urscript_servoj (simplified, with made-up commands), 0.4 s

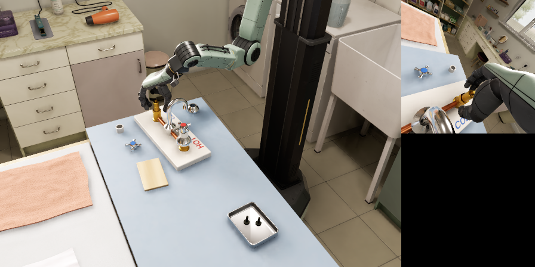R joints -19 11 104 -34 -97 56, 597 68 87, 1 0 -100, 68 -73 0, 50, tips 19 21 148, 31 91 150, 8 91 150, -14 49 75. Torso joints 798. Base. Camera 1003 1190 957, -36 -67 -65, -88 47 0
servoj([-0.3316, 0.1983, 1.8236, -0.5863, -1.6915, 0.9794])
rq_move(143)
set_thumb([0.019, 0.021, 0.148])
set_index([0.031, 0.091, 0.150])
set_middle([0.008, 0.091, 0.150])
set_ring([-0.014, 0.049, 0.075])
set_torso([0.798])
set_base([0.000, 0.000, 0.0000])

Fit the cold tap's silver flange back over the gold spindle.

servoj([-0.3311, 0.2528, 1.9195, -0.6016, -1.8176, 0.8920])
rq_move(103)
set_thumb([0.019, 0.012, 0.148])
set_index([0.030, 0.100, 0.150])
set_middle([0.008, 0.101, 0.150])
set_ring([-0.014, 0.048, 0.079])
set_base([0.000, 0.000, -0.0001])
